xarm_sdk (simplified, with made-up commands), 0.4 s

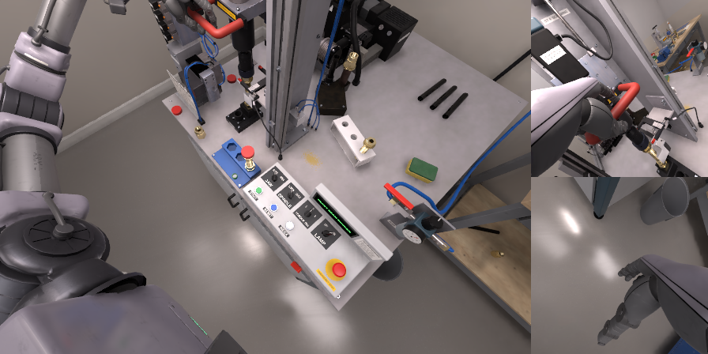R 9 -412 588, -67 -19 -72, 74 -5 -68, 96, tips 15 -12 123, 26 106 124, 5 106 125, -16 106 122, -40 102 103. L 529 505 1270, 31 -25 -92, -67 62 -40, 8, tips 15 -39 124, 23 -73 125, 5 -50 125, -12 -42 64, -27 -37 60. Base. Head 40 68. Camera 204 37 1635, 29 24 -93, 64 -77 0
right.set_servo_cartesian([9.3, -412.5, 588.3, -136.7, 10.2, 95.4])
right.set_gripper_position(850)
right.move_thumb(15.0, -12.1, 123.0)
right.move_index(25.9, 105.5, 124.4)
right.move_middle(5.0, 106.4, 125.3)
right.move_ring(-16.1, 106.3, 121.7)
right.move_little(-39.7, 102.1, 103.1)
left.set_servo_cartesian([528.9, 505.4, 1269.9, -156.7, 1.2, -132.2])
left.set_gripper_position(72)
left.move_thumb(15.0, -38.6, 124.1)
left.move_index(22.8, -73.0, 125.4)
left.move_middle(5.0, -50.3, 125.3)
left.move_ring(-11.5, -41.9, 63.6)
left.move_little(-27.0, -37.3, 59.8)
base.move(0.0, 0.0, 0.0)
head.move(39.7, 68.2)

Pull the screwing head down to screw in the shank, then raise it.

right.set_servo_cartesian([7.4, -413.5, 588.8, -136.6, 10.2, 95.5])
right.move_thumb(15.0, -12.0, 123.1)
right.move_index(25.9, 105.4, 124.4)
right.move_middle(5.0, 106.3, 125.3)
right.move_ring(-16.1, 106.2, 121.8)
right.move_little(-39.7, 102.0, 103.2)
left.set_servo_cartesian([527.3, 505.4, 1260.8, -156.3, 0.2, -132.0])
left.set_gripper_position(2)
left.move_thumb(17.0, -57.8, 117.4)
left.move_index(21.8, -63.0, 123.4)
left.move_middle(5.0, -40.5, 120.4)
left.move_ring(-11.5, -40.9, 63.7)
left.move_little(-27.0, -37.3, 57.8)
head.move(39.5, 68.1)
